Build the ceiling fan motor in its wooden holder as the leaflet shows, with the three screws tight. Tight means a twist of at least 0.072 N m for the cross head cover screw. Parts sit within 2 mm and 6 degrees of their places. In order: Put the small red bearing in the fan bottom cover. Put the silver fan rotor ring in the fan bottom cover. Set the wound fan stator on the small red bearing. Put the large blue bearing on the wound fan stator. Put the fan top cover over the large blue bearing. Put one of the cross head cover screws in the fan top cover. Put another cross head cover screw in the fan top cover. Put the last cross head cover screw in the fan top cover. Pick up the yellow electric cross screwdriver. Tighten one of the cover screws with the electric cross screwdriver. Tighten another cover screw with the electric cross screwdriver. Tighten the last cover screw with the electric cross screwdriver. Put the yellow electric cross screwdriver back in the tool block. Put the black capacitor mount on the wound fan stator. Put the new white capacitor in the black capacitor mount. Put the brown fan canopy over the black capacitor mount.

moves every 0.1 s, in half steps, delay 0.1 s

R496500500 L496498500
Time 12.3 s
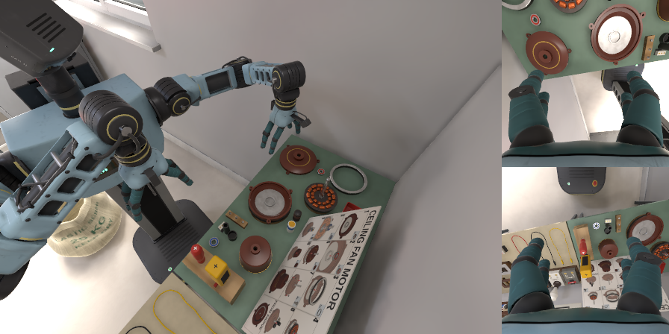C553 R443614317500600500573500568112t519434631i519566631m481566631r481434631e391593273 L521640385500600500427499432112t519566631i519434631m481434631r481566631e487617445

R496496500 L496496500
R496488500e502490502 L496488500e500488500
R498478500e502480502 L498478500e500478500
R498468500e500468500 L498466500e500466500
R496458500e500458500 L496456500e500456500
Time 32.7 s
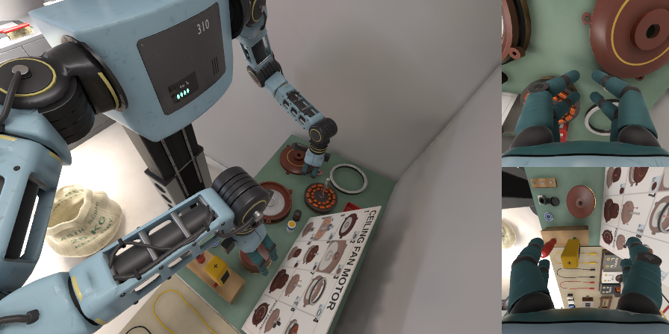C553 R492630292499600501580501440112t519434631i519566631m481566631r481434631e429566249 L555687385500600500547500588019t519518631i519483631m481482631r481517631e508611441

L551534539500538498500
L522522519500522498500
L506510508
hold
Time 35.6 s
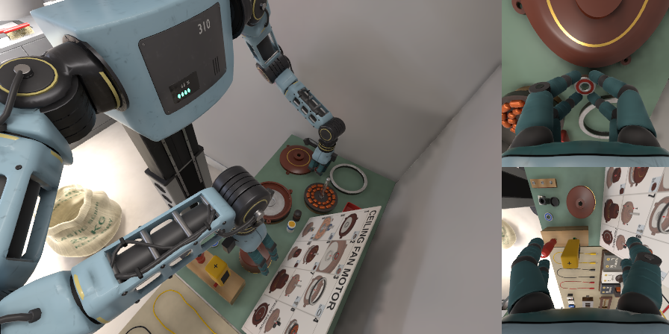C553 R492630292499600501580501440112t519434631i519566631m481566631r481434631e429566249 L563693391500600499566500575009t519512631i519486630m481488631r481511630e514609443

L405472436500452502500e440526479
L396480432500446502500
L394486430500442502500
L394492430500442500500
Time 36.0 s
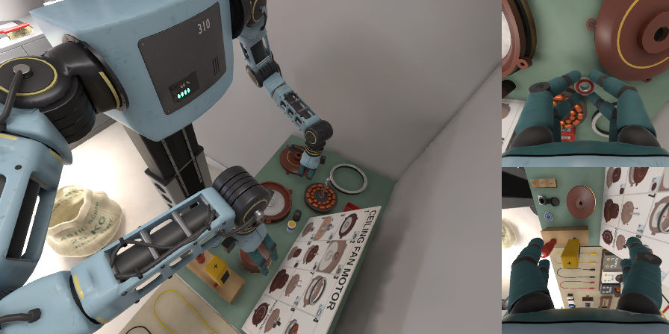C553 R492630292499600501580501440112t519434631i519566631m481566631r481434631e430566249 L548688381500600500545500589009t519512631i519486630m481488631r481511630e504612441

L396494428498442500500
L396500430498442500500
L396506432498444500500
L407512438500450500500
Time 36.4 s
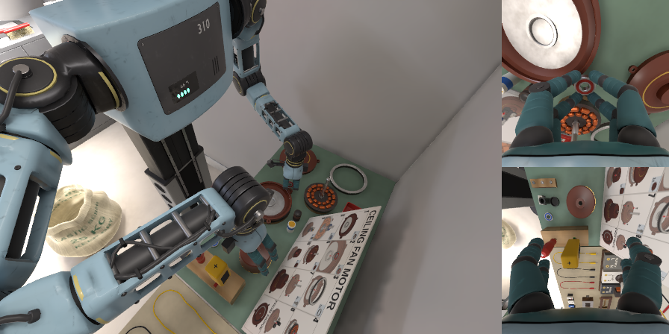C553 R492630292499600501580501440112t519434631i519566631m481566631r481434631e430566249 L529687368500600500510500599009t519512631i519486630m481488631r481511630e491616433

L419516448500456500500
L441520461500466500500
L461520477498476500500
L482514488498486500500
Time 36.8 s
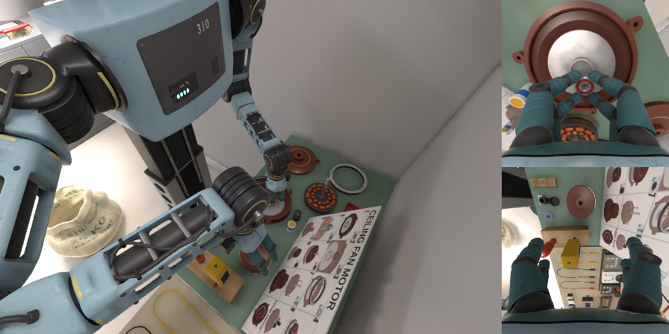C553 R492630292499600501580501440112t519434631i519566631m481566631r481434631e430566249 L514690358500600500482500598009t519512631i519486630m481488631r481511630e480617424

hold
hold
hold
hold
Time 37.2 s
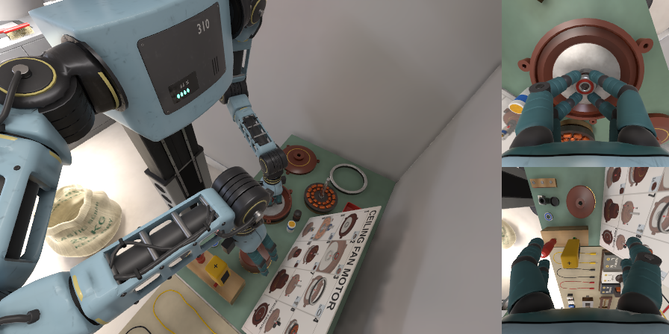C553 R492630292499600501580501440112t519434631i519566631m481566631r481434631e430566249 L512692356500600500476500597009t519512631i519486630m481488631r481511630e479617423

hold
L500500504
hold
L500500504
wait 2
L498506504
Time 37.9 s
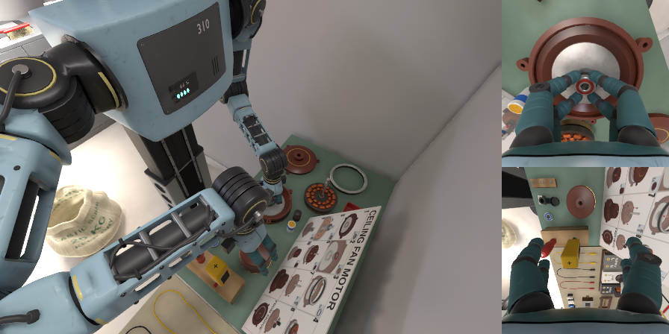C553 R492630292499600501580501440112t519434631i519566631m481566631r481434631e430566249 L512692357500600500476500597009t519512631i519486630m481488631r481511630e479617423

L498510504
Li500506499r500497500
L500504502
hold
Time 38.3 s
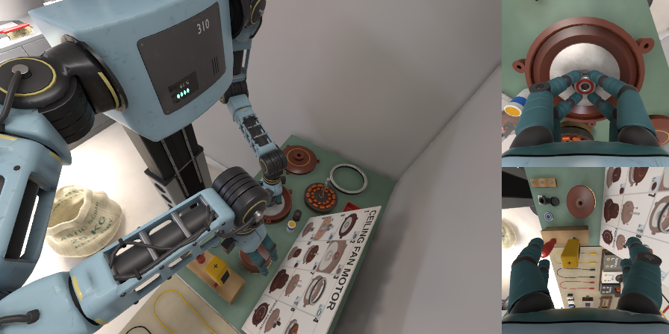C553 R492630292499600501580501440112t519434631i519566631m481566631r481434631e430566249 L512693357500600500476500597009t519512631i519487631m481488631r481511631e479617423

hold
L500500502
Li500505498m500504498r500495498
hold
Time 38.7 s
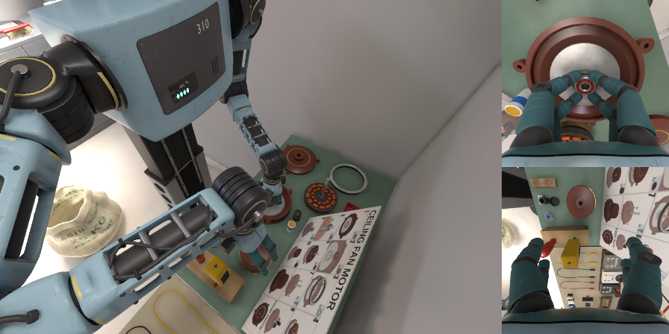C553 R492630292499600501580501440112t519434631i519566631m481566631r481434631e430566249 L512693357500600500476500597009t519512631i519487631m481488631r481511631e479617423

hold
Li500504498
Lt500504501i500498500m500497501r500502500
Lt500519502i500482502m500481503r500519502
Lt500527502i500469501m500468501r500533501
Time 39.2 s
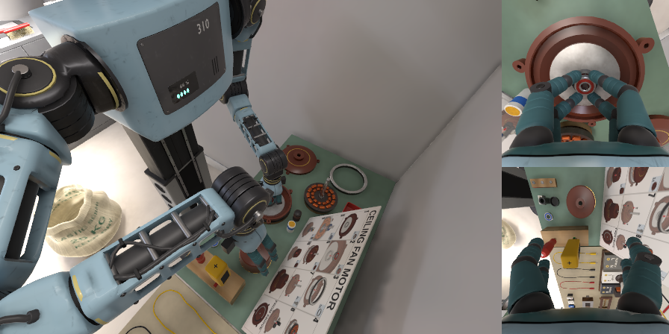C553 R492630292499600501580501440112t519434631i519566631m481566631r481434631e430566249 L512693357500600500476500597010t519512631i519486631m481488630r481511631e479617423

Lt500531500i500470500m500469500r500533500
hold
hold
Lr500504499
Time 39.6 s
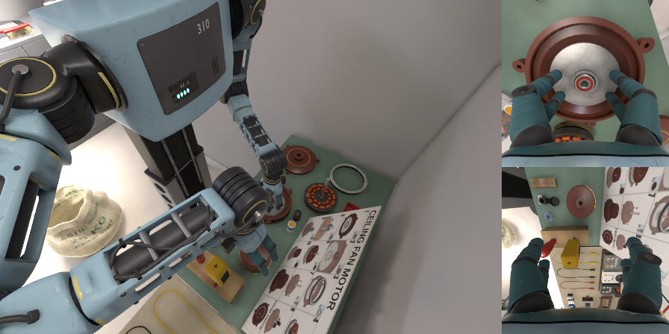C553 R492630292499600501580501440112t519434631i519566631m481566631r481434631e430566249 L512693357500600500476500597070t519544632i519457632m481457632r481543632e479617423

hold
hold
hold
L500478502
L500450502500498500500
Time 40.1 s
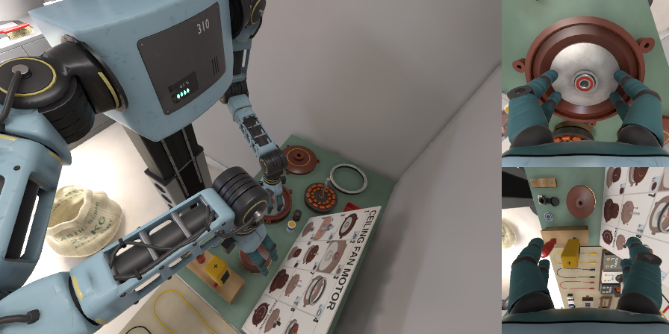C553 R492630292499600501580501440112t519434631i519566631m481566631r481434631e430566249 L512693357500600500476500597077t519547631i519454631m481454631r481547631e479617423

L510412506502494500500
L526384511502488500500
L555372523500476500500
L581378532500466502500
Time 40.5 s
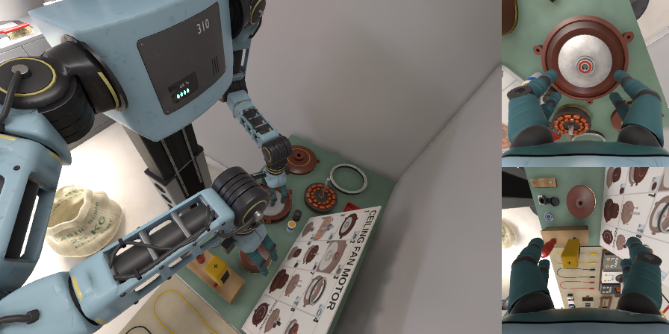C553 R492630292499600501580501440112t519434631i519566631m481566631r481434631e430566249 L515677358500600500472500596077t519547631i519454631m481454631r481547631e478617425

L607400542502456502500
L625420547502452500500
L637444551502450500500
L643464553502448500500
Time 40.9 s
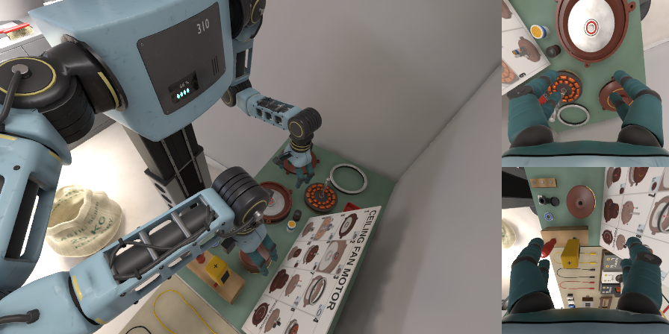C553 R492630292499600501580501440112t519434631i519566631m481566631r481434631e430566249 L534660365500600500448500585077t519547631i519454631m481454631r481547631e482618421

L647486555502448500500
L649502557500448498500
L647520557500450498500
L643538555500450498500
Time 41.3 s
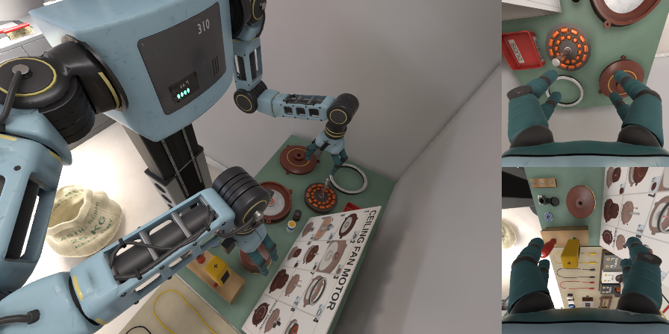C553 R492630292500600501580501440112t519434631i519566631m481566631r481434631e429566249 L560658374499600500424499565077t519547631i519454631m481454631r481547631e496619415

L635560551500448498500
L625578547500448496500
L607600542500450496500
L587614534500450496500
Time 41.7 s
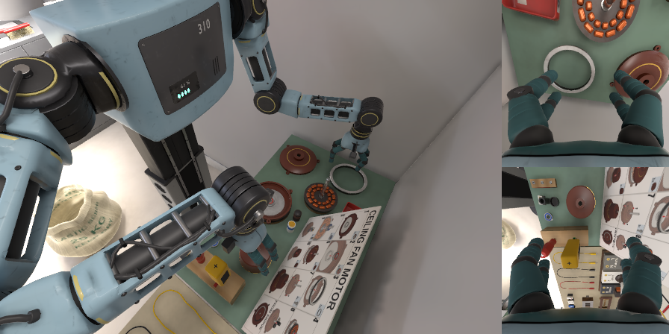C553 R492630292500600501580501440112t519434631i519566631m481566631r481434631e429566249 L584670382498600500408498539077t519547631i519454631m481454631r481547631e511616410

L557610525500458496500
L530592515500466496500
L512564508500478496500
L504540504500486496500
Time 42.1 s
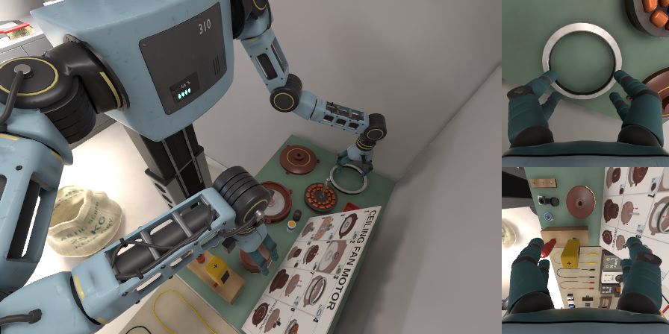C553 R492630292499600501580501440112t519434631i519566631m481566631r481434631e429566249 L594688386498600500401498515078t519547631i519454631m481454631r481547631e523611406

L500520502
hold
L498502500500498498500
hold
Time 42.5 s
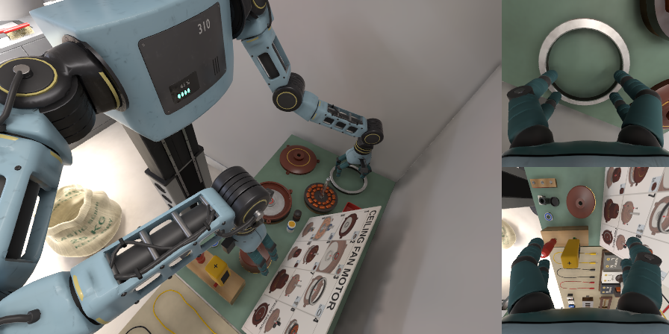C553 R492630292499600501580501440112t519434631i519566631m481566631r481434631e429566249 L594692386500600500401500511078t519547631i519454631m481454631r481547631e525610405

hold
L500516496
L502532492
L502538492
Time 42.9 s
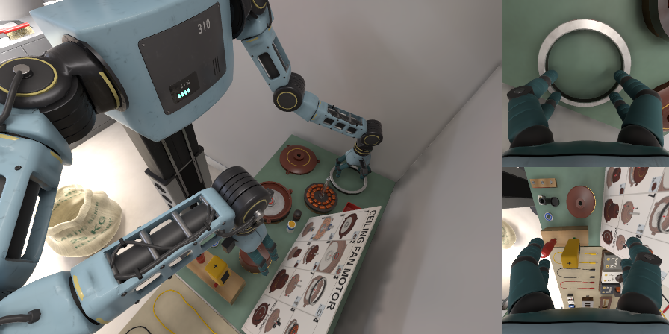C553 R492630292499600501580501440112t519434631i519566631m481566631r481434631e429566249 L594694386500600500401500510078t519547631i519454631m481454631r481547631e526610405

L500532496
L498518500
L496508500
hold
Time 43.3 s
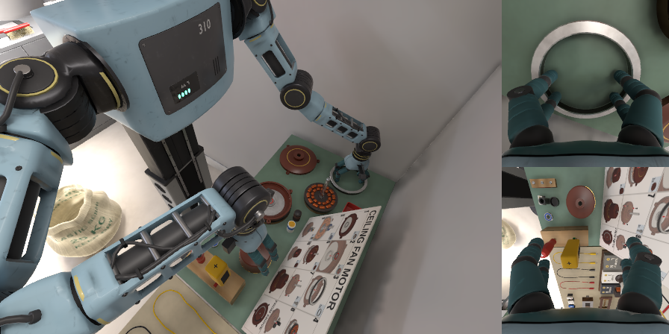C553 R492630292499600501580501440112t519434631i519566631m481566631r481434631e429566249 L595699385500600500401500510078t519547631i519454631m481454631r481547631e530606403

hold
hold
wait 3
L496496500
hold
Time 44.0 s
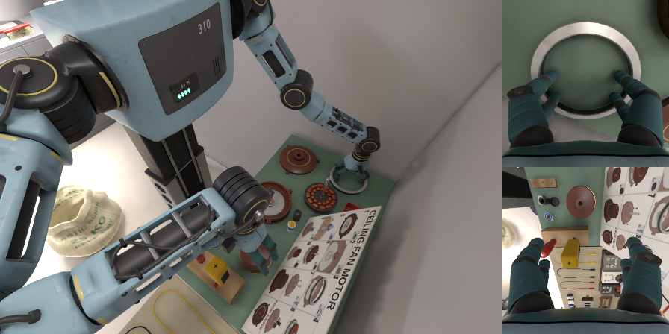C553 R492630292499600501580501440112t519434631i519566631m481566631r481434631e429566249 L595699385500600500401500510078t519547631i519454631m481454631r481547631e531606403

hold
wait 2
Lt500512500i500487500m500487500r500513500
Lt500515501i500480500m500480500r500519500
Lt500514500
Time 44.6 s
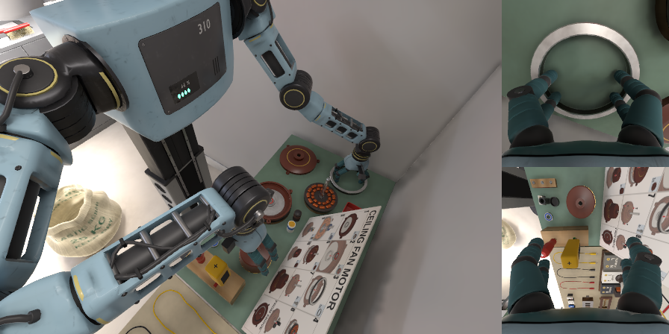C553 R492630292499600501580501440112t519434631i519566631m481566631r481434631e429566249 L594699384500600500401500510082t519550632i519451632m481451632r481549631e530606403

L496500502t500514498i500486498m500482497r500518497
Lt500516496i500484496m500479495r500520495
Lt500518494i500481494m500476492r500523493
L494494502t500520492i500478492m500473490r500525491
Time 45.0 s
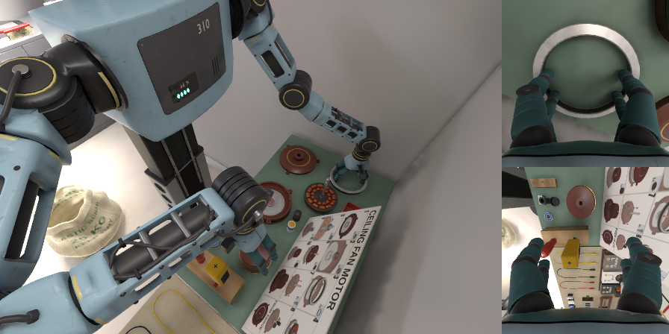C553 R492630292499600501580501440112t519434631i519566631m481566631r481434631e429566249 L595699384500600500400500510091t519555635i519447635m481450636r481552635e530606403

L494478502500502502500t500521491i500475490m500469488r500527489
L494452502t500523490i500473489m500466486r500530488
L494422500500506500500t500525490i500470487m500463484r500531486
L486406498500508500500t500526489i500467486m500460482r500533485
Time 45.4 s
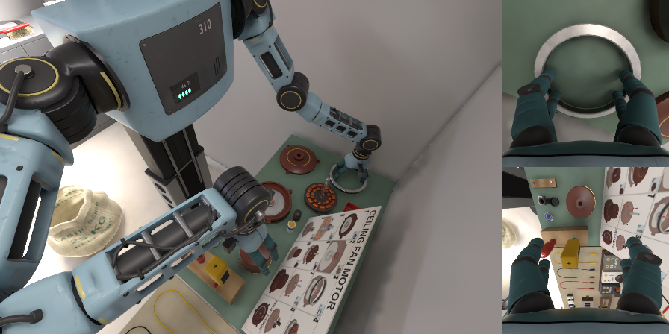C553 R492630292499600501580501440112t519434631i519566631m481566631r481434631e429566249 L595696384500600500401500511091t518556634i519449636m481451636r481553635e527609404

L480396494500514500500t501528487i500464483m500457479r500535482
L472396491500518500500t502529486i500461482m500454477r500537481
L466398489500524500500t502530484i500459479m500451474r500539479
L456402485500528502500t502532483i500456477m500449471r500540477
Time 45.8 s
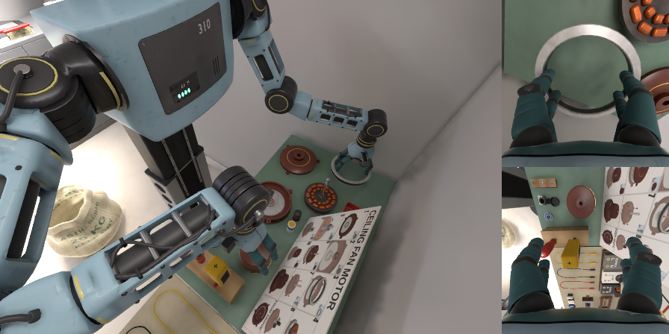C553 R492630292499600501580501440112t519434631i519566631m481566631r481434631e429566249 L592678384501600500402501518091t517557635i519449636m481452636r481554635e519613406

L446408483500530502500t502533482i500454474m500447468r500542475
L435416477500532502500t503535481i500452472m500445466r500544473
L423426474500532502500t503537480i500450470r500546471
L415438472500532502500t504538478i500448467r500548468e454512501
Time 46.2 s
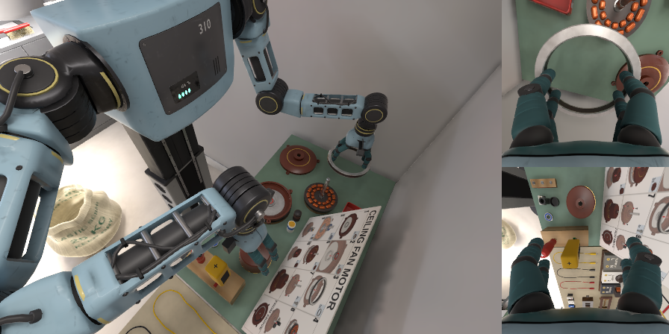C553 R492630292499600501580501440112t519434631i519566631m481566631r481434631e429566249 L583662381501600500406501535091t517556634i519449636m481451637r481554636e512616409

L407450470500530502500t504539478r500548469
L403464468500532502500r500548469
L399476466500532502500
L397488464500532502500t505539477
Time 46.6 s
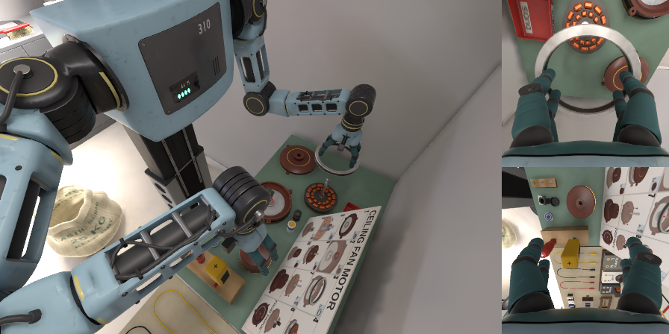C553 R492630292499600501580501440112t519434631i519566631m481566631r481434631e429566249 L568653376501600500415501553091t517557634i519449636m481452637r481554636e502618410

L397500464500532502500i500447466r500547469
L399510464500532502500t506538477r500547469
L399518466500532502500r500547469
L401526466500532502500r500547469
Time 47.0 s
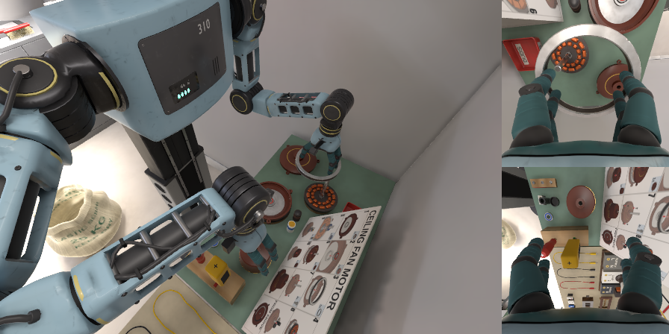C553 R492630292499600501580501440112t519434631i519566631m481566631r481434631e429566249 L550653369501600500427501569091t517557634i519449636m481452637r481554636e491619414

L403536468500532502500t507539478r500546470
L407544468500532502500r500546470
L411550470500532502500r500545471
L415558472498532502500r500544471
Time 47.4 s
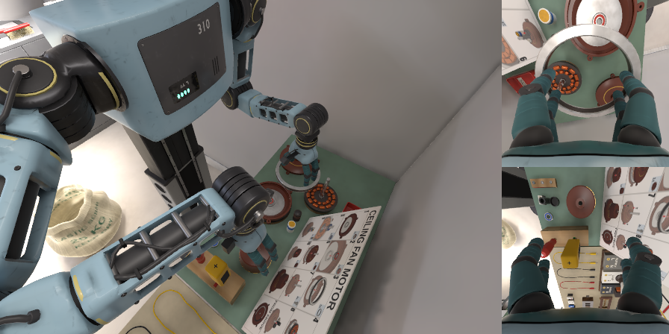C553 R492630292499600501580501440112t519434631i519566631m481566631r481434631e430566249 L533659363501600500442500581091t517557635i519449636m481452637r481554636e482618419

L421566476498530502500t508538477r500544472
L432574480498530500500r500544473
L442580483500530500500r500545474
L456578487500528500500r500546473
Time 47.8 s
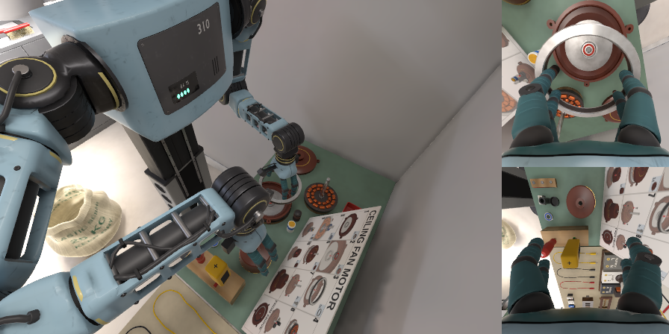C553 R492630292499600501580501440112t519434631i519566631m481566631r481434631e430566249 L519671358500600500458500591091t518556635i519449636m481451637r481553634e478617423

L470570493498524502500r500547472
L484554496498518502500r500548470
L492536500498512500500r500548469
L498520502500508500500
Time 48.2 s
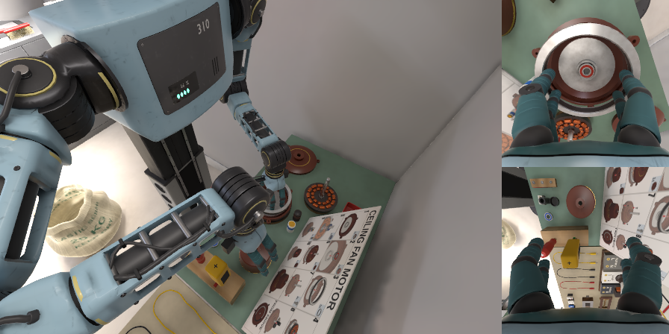C553 R492630292499600501580501440112t519434631i519566631m481566631r481434631e430566249 L513684356500600500473500596091t518556635i519449636m481452637r481553636e479617424

hold
hold
hold
L500500500498500500500r500548469
L502504500
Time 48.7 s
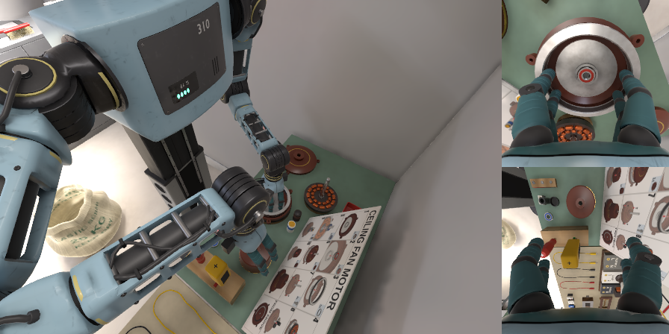C553 R492630292499600501580501440112t519434631i519566631m481566631r481434631e430566249 L513687356500600500476500597091t518556635i519449636m481452637r481553636e480617424

L500510502498498500500r500547469
L500510502r500547469
Lt507539477r500547470
Lr500547470
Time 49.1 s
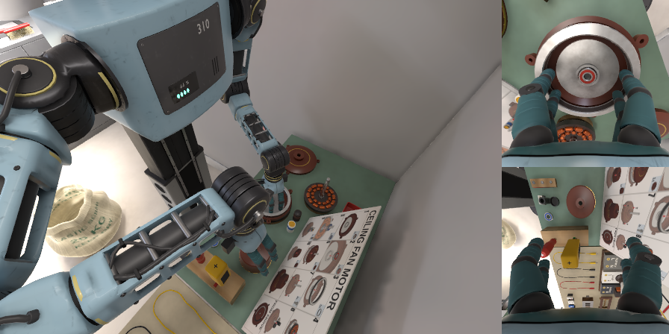C553 R492630292499600501580501440112t519434631i519566631m481566631r481434631e430566249 L513688356500600499476501597091t519556635i519448636m481451637r481553637e480617424

L502504502r500546470
Lr500545471
Lr500545471
Lr500544472
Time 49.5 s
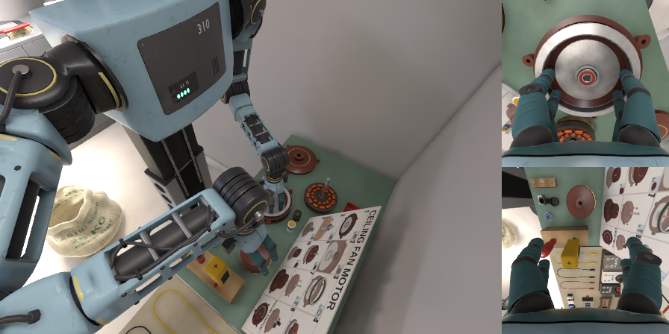C553 R492631292499600501580501440112t519434631i519566631m481566631r481434631e430566249 L513689356500600499476501597091t519556635i519449636m481452637r481553637e480617423

Lt503520489i500469485m500466484r500525486
Lt500503495i500491494m500488493r500506494
Lt499499496i500496495m500492494r500499496
Lt499494498i500501497m500498496r500494498
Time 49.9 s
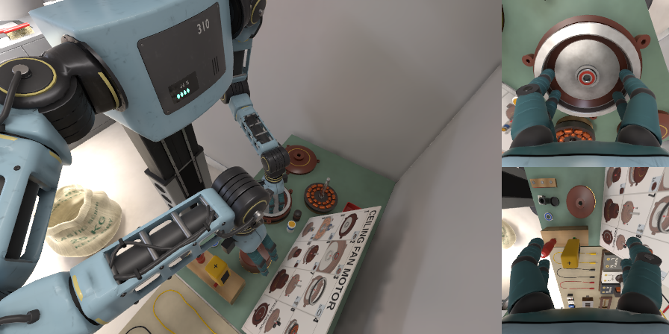C553 R492630292499600501580501440112t519434631i519566631m481566631r481434631e430566249 L513689356500600499476501597091t519555633i519448634m481451635r481552633e480617423

Lt500490499i500506498m500504497r500490499
Lt500488500i500510499m500508499r500488500
Lt500488500i500511499m500510499r500488500
Lt500487500i500512500m500512500r500488500
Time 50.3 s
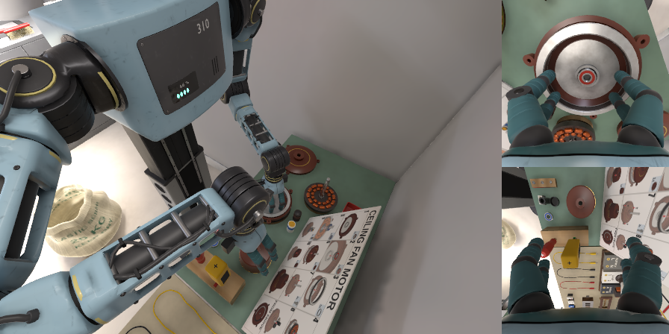C553 R492630292499600501580501440112t519434631i519566631m481566631r481434631e430566249 L513689356500600499476501597077t519546631i519452631m481454631r481544631e480617423

Lt500488500i500512500m500512500r500488500
Lt500488500i500512500m500512500r500488500
Lt500489500i500512500m500512500r500489500
Lt500495500i500511500m500507500r500495500
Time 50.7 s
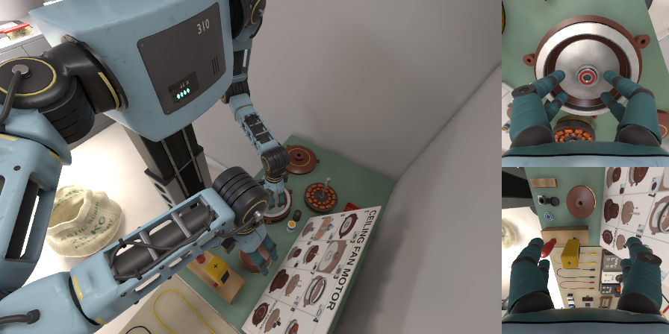C553 R492630292499600501580501440112t519434631i519566631m481566631r481434631e430566249 L513689356500600499476501597049t519531631i519466631m481467631r481531631e480617423

Lt500495500i500505500m500505500r500496500
Li500505500m500504500
Lt500490497i500514496m500515496r500485496
Lt500499500i500502500m500502500r500499500
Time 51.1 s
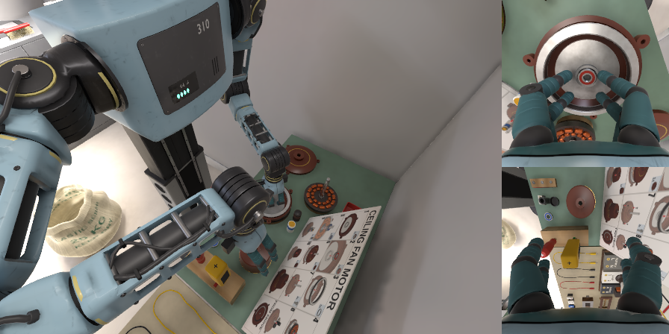C553 R492630292499600501580501440112t519434631i519566631m481566631r481434631e430566249 L513689356500600499476501597033t519524631i519475631m481475631r481524631e480617423

hold
hold
hold
Lt500501500
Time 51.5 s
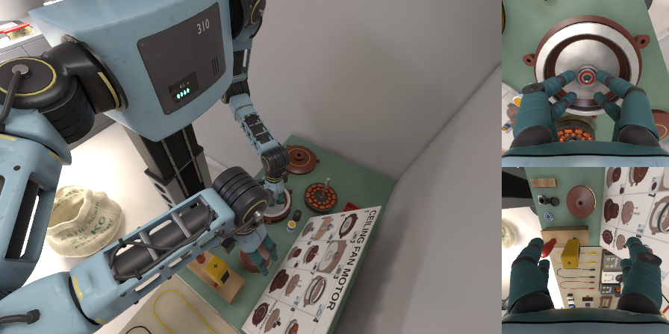C553 R492630292499600501580501440112t519434631i519566631m481566631r481434631e430566249 L513689356500600499476501597028t519522631i519478631m481478631r481522631e480617423

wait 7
L498498502
L500494502
L500478502
L506462506498498498500
L522452515486488496500
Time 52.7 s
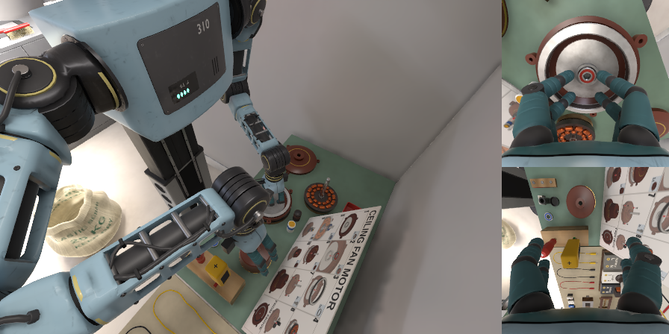C553 R492630292499600501580501440112t519434631i519566631m481566631r481434631e430566249 L513687356500600499476501597030t519523631i519477631m481477631r481523631e480617424

L539454525474474497500
L547462529462462497500
L547472529454456497500
L547478529450452499500e451470549
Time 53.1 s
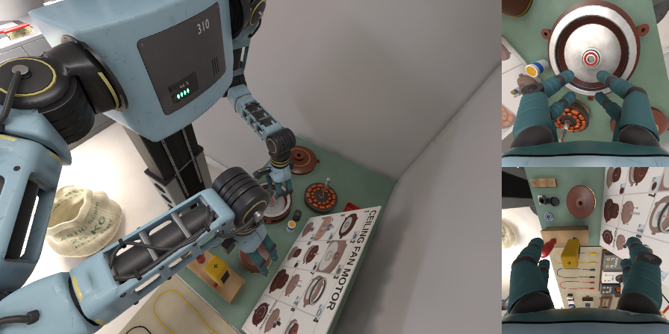C553 R492630292499600501580501440112t519434631i519566631m481566631r481434631e429566249 L520679359503598483460517590030t519523631i519477631m481477631r481523631e477615430

L545482527448452501500
L545484527446452505500
L543484527444454509500
L545486527444456513500
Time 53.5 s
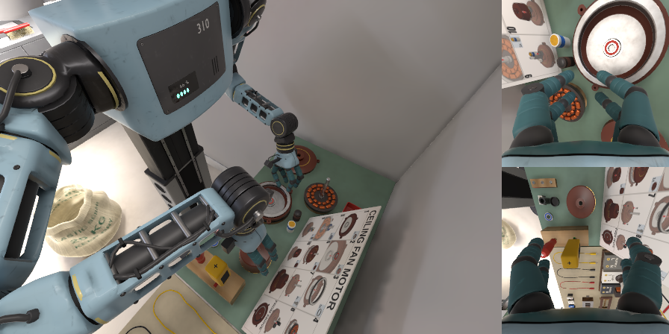C553 R492630292499600501580501440112t519434631i519566631m481566631r481434631e430566249 L528676363510589455436541565030t519523631i519477631m481477631r481523631e469610438

L547488527444460515500
L547490525442462519500
L547490525442464521500e515494522
L547492525443466525500e514502506
